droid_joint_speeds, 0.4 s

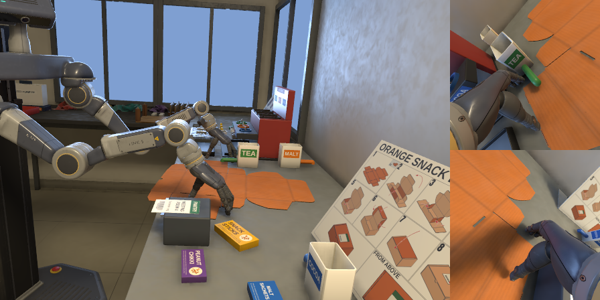R joints -13 66 -3 39 2 -74 0, 701 -39 800, -10 -3 -99, 96 26 -10, 96, tips 15 -12 123, 21 106 124, 4 106 125, -13 107 122, -28 104 102. L joints 28 53 7 63 8 -86 -25, 595 467 798, -7 0 -100, -99 -12 7, 96, tips 15 12 123, 21 -106 124, 4 -106 125, -13 -107 122, -28 -104 102. Torso joints 441. Base. Camera 955 -890 1204, -23 94 -25, 96 26 6

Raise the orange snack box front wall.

[0.02, -0.21, 0.00, 0.44, 0.02, -0.23, -0.03, 0.00, 0.000, 0.000, 0.000, 0.000, 0.000, 0.000, 0.000, 0.000, 0.000, 0.000, 0.000, 0.000, 0.000, 0.000, 0.000, 0.01, -0.16, 0.02, 0.32, 0.02, -0.15, 0.00, 0.00, 0.000, 0.000, 0.000, 0.000, 0.000, 0.000, 0.000, 0.000, 0.000, 0.000, 0.000, 0.000, 0.000, 0.000, 0.000, 0.000, 0.000, 0.000, 0.000]
